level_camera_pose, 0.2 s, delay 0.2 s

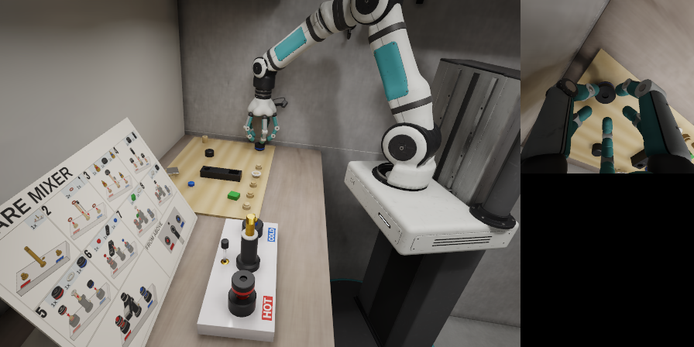R 29 435 1084, 0 100 -1, -40 -1 -92, 52, tips 0 -34 147, 32 -10 146, 20 27 146, -20 27 147, -32 -11 147. Base. Camera 501, 3 48 88, 100 -7 0
R507609521500600499460499408052t500500500i500500500m500500500r500500500l500500500 B500500500

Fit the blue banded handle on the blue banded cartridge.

R507610522500600500460500408051l500501500
